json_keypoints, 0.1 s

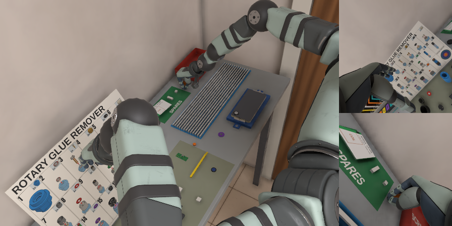R 660 -307 17, 10 -8 -99, 99 0 10, 0, tips 13 32 104, 19 39 105, 5 45 105, -8 34 49. L 468 293 324, 0 0 -100, -100 0 0, 81, tips 13 10 103, 18 -89 104, 3 -89 105, -11 -90 102. Base. Camera 90 513 879, 45 -54 -71, -83 -54 -11
{"right": {"points": [648.4, -297.5, 135.8, 650.5, -307.4, 15.8, 670.4, -307.5, 17.8], "thumb": [12.6, 32.3, 104.1], "index": [19.0, 39.4, 104.5], "middle": [5.4, 45.4, 105.4], "ring": [-8.3, 34.0, 49.1]}, "left": {"points": [468.2, 293.2, 444.0, 417.6, 293.3, 324.1, 518.2, 293.3, 323.8], "thumb": [12.6, 10.3, 103.3], "index": [17.7, -89.0, 104.3], "middle": [3.4, -89.5, 105.3], "ring": [-10.6, -90.1, 102.1]}, "base": [0.0, 0.0, 0.000]}

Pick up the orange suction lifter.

{"right": {"points": [648.2, -297.0, 146.1, 650.4, -307.0, 26.2, 670.3, -307.0, 28.2], "thumb": [13.6, 43.3, 100.6], "index": [19.0, 38.4, 104.5], "middle": [4.4, 38.9, 102.4], "ring": [-8.3, 34.5, 48.0]}, "left": {"points": [468.2, 292.9, 444.1, 417.5, 293.1, 324.3, 518.1, 293.2, 324.0]}, "base": [0.1, -0.2, 0.000]}
